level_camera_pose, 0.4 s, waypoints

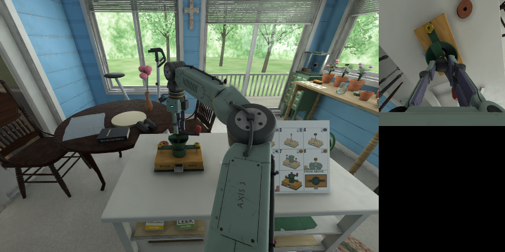R -51 343 580, 0 100 0, 41 0 91, 27. Base. Camera 551, 0 50 87, 100 0 0
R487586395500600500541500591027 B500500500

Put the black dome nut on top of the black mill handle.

R487586395500600500541500591037
